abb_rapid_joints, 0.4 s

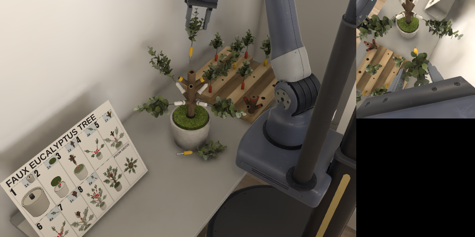R joints 23 37 65 18 89 17, 525 -126 342, -4 36 -93, 68 69 23, 56. Torso joints 508. Base. Camera -217 965 1173, 43 -56 -71, -80 -60 -1
MoveAbsJ [23.5,36.9,65.4,18.0,88.7,17.0], vmax, fine, tool0;
g_MoveTo 56.4;
Set_torso [508.4];
Set_base [0.0,0.0,0.0];

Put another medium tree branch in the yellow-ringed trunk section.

MoveAbsJ [24.4,33.5,70.3,30.6,102.4,-2.4], vmax, fine, tool0;
g_MoveTo 46.8;
Set_base [0.1,-0.1,0.0];
